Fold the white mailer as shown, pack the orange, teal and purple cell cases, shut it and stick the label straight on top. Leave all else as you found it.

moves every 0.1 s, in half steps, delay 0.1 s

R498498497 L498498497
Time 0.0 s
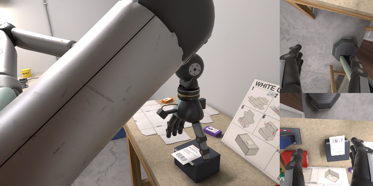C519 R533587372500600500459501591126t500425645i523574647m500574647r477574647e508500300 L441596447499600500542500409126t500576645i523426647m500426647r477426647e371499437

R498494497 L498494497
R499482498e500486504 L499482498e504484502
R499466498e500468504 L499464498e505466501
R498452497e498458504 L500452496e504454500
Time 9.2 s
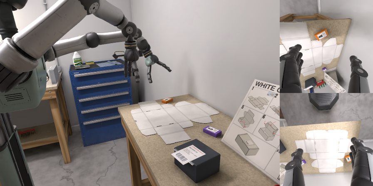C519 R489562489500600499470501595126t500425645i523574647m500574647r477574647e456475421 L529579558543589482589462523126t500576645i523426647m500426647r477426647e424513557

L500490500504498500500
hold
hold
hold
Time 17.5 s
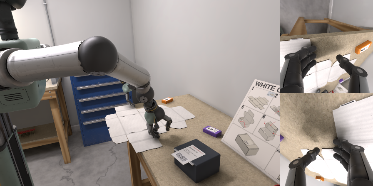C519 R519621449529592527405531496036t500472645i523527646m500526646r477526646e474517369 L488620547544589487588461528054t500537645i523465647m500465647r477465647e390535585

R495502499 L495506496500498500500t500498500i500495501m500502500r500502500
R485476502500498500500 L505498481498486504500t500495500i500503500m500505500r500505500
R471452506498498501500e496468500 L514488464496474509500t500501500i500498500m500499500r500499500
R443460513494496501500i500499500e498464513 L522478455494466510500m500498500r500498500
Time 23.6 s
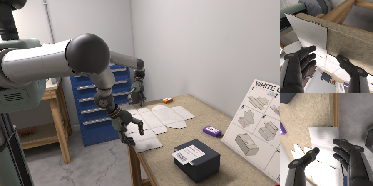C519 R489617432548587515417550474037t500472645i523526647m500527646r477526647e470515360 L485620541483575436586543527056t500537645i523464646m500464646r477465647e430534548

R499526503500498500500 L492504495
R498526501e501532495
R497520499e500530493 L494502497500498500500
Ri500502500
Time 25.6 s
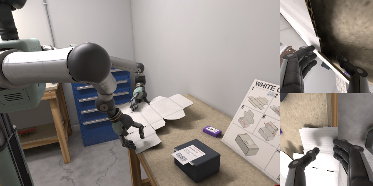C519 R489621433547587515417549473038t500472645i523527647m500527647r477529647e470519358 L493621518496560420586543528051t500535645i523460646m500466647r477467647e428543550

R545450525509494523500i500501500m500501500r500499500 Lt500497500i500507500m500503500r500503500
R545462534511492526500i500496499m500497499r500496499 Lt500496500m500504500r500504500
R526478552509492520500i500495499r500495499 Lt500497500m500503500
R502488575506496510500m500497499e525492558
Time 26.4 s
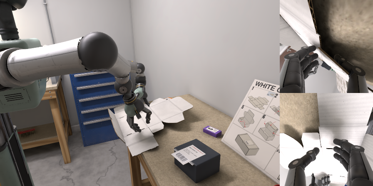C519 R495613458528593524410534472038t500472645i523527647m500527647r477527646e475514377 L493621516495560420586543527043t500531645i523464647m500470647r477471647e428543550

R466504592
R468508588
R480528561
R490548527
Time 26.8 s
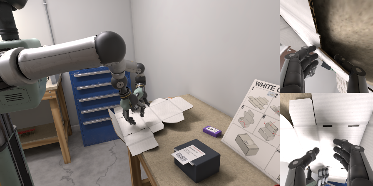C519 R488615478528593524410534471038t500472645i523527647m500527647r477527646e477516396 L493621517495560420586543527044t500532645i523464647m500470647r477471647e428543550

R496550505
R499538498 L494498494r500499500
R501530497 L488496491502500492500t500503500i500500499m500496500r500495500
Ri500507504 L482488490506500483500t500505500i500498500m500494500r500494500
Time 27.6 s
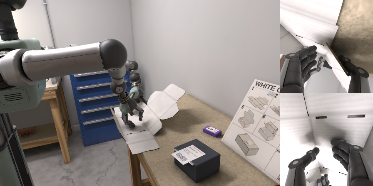C519 R487622480527594522410533471034t500472645i523520643m500523645r477526646e478521399 L488619515508566425593523530059t500542645i523465647m500465647r477465647e408550571

Ri500515506m500507503 L485490486510490469500t500495500
Ri500516506m500507503 L487494482511484471500t500494500
Ri500517506m500508503 L490498478511482471500t500493500
Ri500518506 L490504478508484474500t500492499
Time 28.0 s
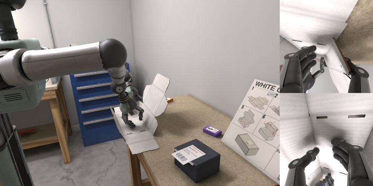C519 R487622480528594522410533471035t500472645i523521644m500524646r477526646e478520399 L485618513529568432592500540059t500541645i523465647m500465647r477465647e391555580

Ri500519506m500508503 L491510480508488479500
Ri500520506m500508503 L490518483507494484500t500492499
Ri500521505 L490524487506498487500
Ri500521505m500508502 L494526490t500493500
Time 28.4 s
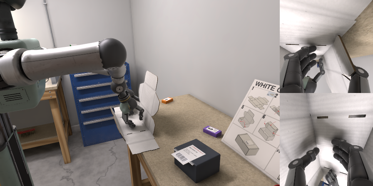C519 R487621480528593522410534471036t500472645i523522646m500525647r477526646e478520399 L484619511544566439587485547056t500539645i523466645m500465647r477465647e384558582

Ri500522505 Lt500493500
Ri500523505 L499526494i500496503
Ri500524505m500509502 Li500496504
R500518496i500525505 Li500495504
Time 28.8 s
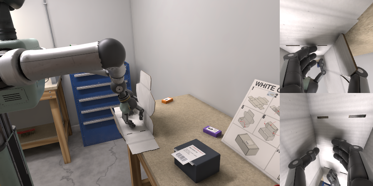C519 R487621480528593522410534471036t500472645i523522646m500526647r477526646e478520399 L484619511545566439587484546054t500537645i523467644m500465647r477465647e384558582

R495484487504502500500i500526504 L498526492504500495500
R489448469504504500500i500526504e497460460 L496526493505500492500i500494504
R503448438504504500500m500499499 L495526491503500494500
R518470413i500491498m500494498 Lt500496500i500494505
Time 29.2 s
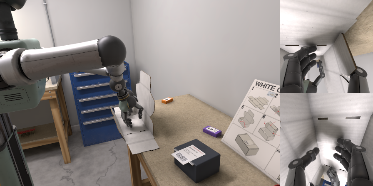C519 R486614476529593523410534473044t500472645i523545650m500533649r477526646e477514391 L484619511545566440587483546053t500536645i523466645m500465647r477465647e383557582

R517490434i500482497
R509498472i500482497m500496499
Ri500490498 Lt500497499i500491504
R501500502i500495499 L499528494501500495500
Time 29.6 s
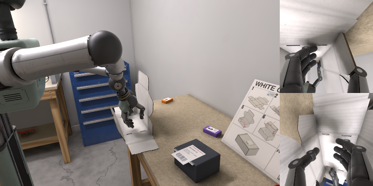C519 R489613465529593523410534474038t500472645i523530647m500528647r477526646e476514382 L483619511545566440587483546053t500536645i523467646m500465647r477465647e383557582

Li500490504
R501500497 L501500497500500500500i500490504
Li500489504
Lt500498500
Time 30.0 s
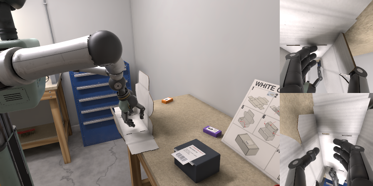C519 R489613465529593523410534474038t500472645i523527647m500527647r477526646e476514382 L484618511543567439588485545053t500536645i523461649m500465647r477465647e384557582

hold
Lt500499500i500498500
Li500499500
R504500479 L495514496502500496500t500499500i500500499
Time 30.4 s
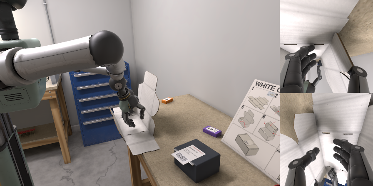C519 R489612465529593523410534474038t500472645i523527647m500527647r477526646e476514382 L484618511544566439588484546053t500536645i523460649m500465647r477465647e384557582

R515498443 L491530493505498492500i500500499
R525496409 L489540493504498491500t500499500i500502499
R530496394500500500500 Lt500499500i500503501
R537500404501500502500e465504405 L495538499
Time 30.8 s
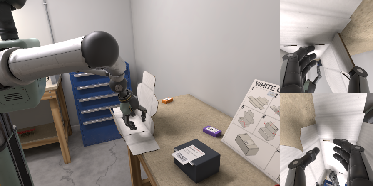C519 R492612451529593523410535474038t500472645i523527647m500527647r477526646e472515364 L483618510547564439587481546055t500537645i523463645m500465647r477465647e382558582

R544504421503498505500e464504419 Li500500502
R555508447510496513500 Li500500503
R566512482519494521500
R575514505524494525500
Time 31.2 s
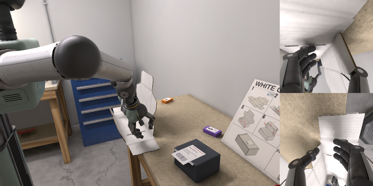C519 R502613437522593529408530474038t500472645i523527647m500527647r477526646e466517351 L483619510546564439587482546055t500538645i523464645m500465647r477465647e382558582

R577516513525494527500
R578516514527492526500
R578516514527492526500 Li500500504
R554512529528492523500 Lt500497499
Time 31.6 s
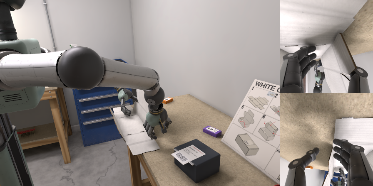C519 R519616440502588547405516473038t500472645i523527647m500527647r477526646e470524357 L483619510546565439587482546055t500538645i523464645m500465647r477465647e383558582

R514506559528494516500
R473502565526498508500e504526502
R439498538522498506500 Lt500497500
R430494515522498506500 Lt500497500
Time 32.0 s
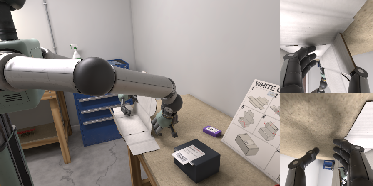C519 R519617451490577563405511472038t500472645i523527647m500527647r477526646e470529359 L483619510545565439587482546055t500537644i523464646m500465647r477465647e383558582

R439496522525498506500 Li500500504
R458500539526498508500r500502501
R479504552526500508500r500503501
R492506558523506507500
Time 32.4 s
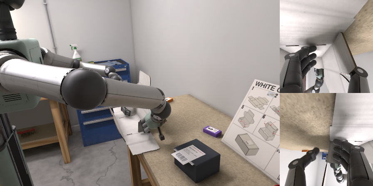C519 R507616456485564575404511472038t500472645i523527647m500527647r477524646e467537354 L483618510545565439587482546054t500537645i523465646m500465647r477465647e383558582

R495508551516520504500r500503501
R493506536510524501500 Li500499503
R497502515 Li500499503
hold
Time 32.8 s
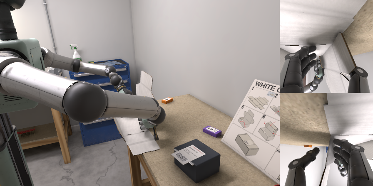C519 R506617466493556583402511485038t500472645i523527647m500527647r477528647e466542353 L483618510545565439587482546055t500537645i523465647m500465647r477465647e383558582

R504500502500502500500r500499500 Lt500497500
Rr500498499
hold
R502500487496494500500m500499500r500497499
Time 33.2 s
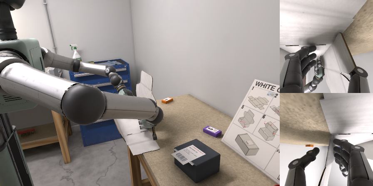C519 R506617466494556583402511486038t500472645i523527647m500527647r477528647e466542353 L483618510545565439587482546055t500538645i523465647m500465647r477465647e383558582

R506498462487484498500 Li500498503
R510494438478480494500
R512494421471486494500r500497500
R502494417468496493500t500503500i500497500m500496500r500501500
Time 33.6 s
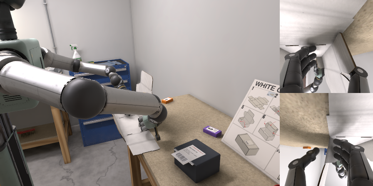C519 R507616457488565575404511475037t500472645i523527647m500526647r477526646e466535351 L483618510545565439587482546055t500537645i523464647m500465647r477465647e383558582

R481494421465500492500t500505500i500495500m500494500e482448469
R472496440471502494500i500495500
R483498471485500497500t500504500i500495500m500495500
Rt500500501i500499500m500499500r500499500 Li500498502
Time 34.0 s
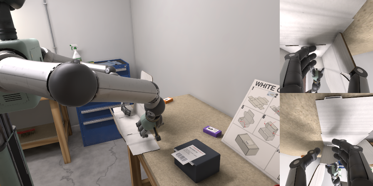C519 R504615441492579560404511473028t500476645i523522647m500521647r477527647e463527346 L483618510545565439587482546055t500537645i523464647m500465647r477465647e383558582

R501502502498500501500t500507498i500496499m500496499r500495499
Rt500501500i500499500m500499500r500499500
Rt500502500i500498500r500497500
Rr500496500 Li500499503
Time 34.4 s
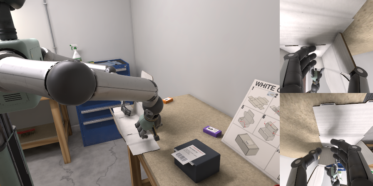C519 R503616441491580559404510472022t500479644i523520646m500519647r477525646e464527346 L483619510546565439587482546055t500537645i523464646m500465647r477465647e383558582

Rr500496500
R504500502r500496500
Rt500506498i500497499m500497499
Rt500501500i500501500m500500499r500498500
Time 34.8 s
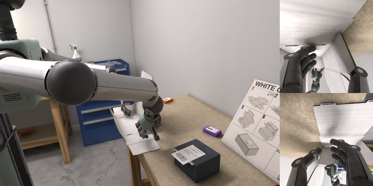C519 R504616441491580559404510472021t500480645i523518646m500519647r477521646e464527346 L483619510546565439587482546055t500537645i523464646m500465647r477465647e383558582

Ri500501500m500501500
Rt500498501
R496502498498500501500
R465498484487500498500
R430494467475502496500 Li500499504
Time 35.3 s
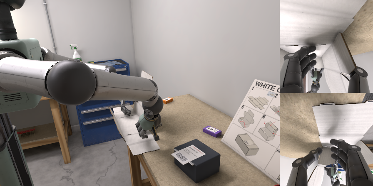C519 R501616440492582556404509472022t500480645i523519646m500519647r477520646e463526345 L483619510545565439587482546055t500537645i523464646m500465647r477465647e383558582

R413492458469504495500
R409496456468502493500 Li500500504
R410506462475502494500e481486476
R407516469485502495500e477496472
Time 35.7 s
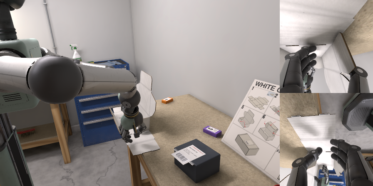C519 R481615430497593538404509472022t500480645i523519646m500519647r477520646e458522338 L483618510545565439587482546055t500537645i523465647m500465647r477465647e383558582

R407526471494500494500e469512467
R408528478499500494500e468520465 Li500498503
R432520507501500497500e492516491
R469508542e530506531
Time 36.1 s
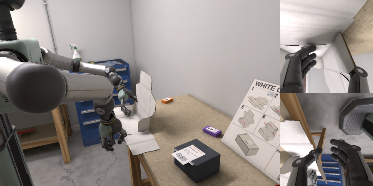C519 R463620427502593536405512473022t500480645i523519646m500519647r477519646e453525333 L483618510545565439587482546055t500537645i523465647m500465647r477465647e383558582

R483504558e547500552
R491500559e543498554 Li500497502
R517488553e537488550
R545476545
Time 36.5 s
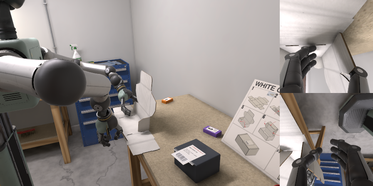C519 R462619439501593536405512473022t500480645i523519646m500519647r477519646e462524344 L483618510545565439587482546054t500537645i523464646m500465647r477465647e383558582

R546476547
R529482553
R509492559t500499500
R499498566500500504500
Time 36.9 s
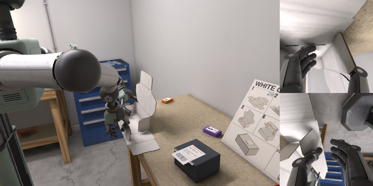C519 R468615450501593536405512472021t500480645i523519646m500519647r477519646e468522355 L483618510546565439587482546054t500537645i523464646m500465647r477465647e383558582

R494502564498500508500 Li500498503
R493502562498500508500e527492570
R494502541e516494551
Re505498516
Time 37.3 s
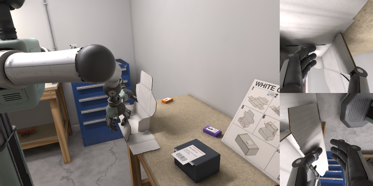C519 R466615462497594535404507473022t500480645i523519646m500519647r477519646e474521368 L483619510546565439587482546054t500537645i523464646m500465647r477465647e383558582

R500500500
Rt500496500i500502500m500502500r500502500
Rt500492500i500505500m500505500r500505500
Rt500487500i500508500m500508500r500508500
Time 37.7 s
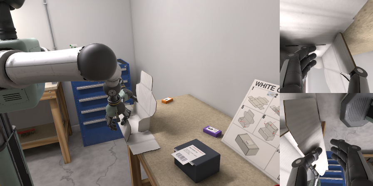C519 R466615462497594535404507473025t500478645i523521646m500521647r477521646e474521368 L483618510546565439587482546054t500537645i523464646m500465647r477465647e383558582

Rt500484500i500511500m500510500r500510500 Lt500498499
Rt500480500i500512500m500512500r500512500
Rt500477499i500512500m500512500r500512500
Rt500475498i500512500m500512500r500512500 Li500498504
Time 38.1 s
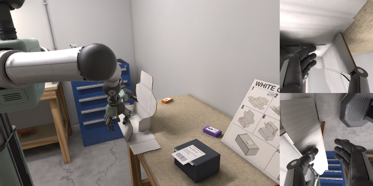C519 R466615462497594535404507472051t500465644i523534646m500533647r477533646e474521368 L483619510546565439587482546055t500537644i523465646m500465647r477465647e383558582

Rt500476498i500509500m500510500r500510500
Rt500479498i500506500m500506500r500506500 Lt500497500
Rt500483499 Li500497503m500499500r500499500
R506500499 Li500496503
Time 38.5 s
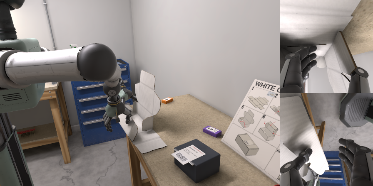C519 R465615462497594535404507473075t500449643i523542646m500542647r477542646e474521368 L483618510546564439587482547055t500538644i523466647m500465647r477466647e383558582

R517500469500498500500t500490500 Lr500498500
R530500433t500493500 Lt500496501
R533502411503504498500t500496501 Li500495502
R528504405508508498500t500498501 Lr500497500
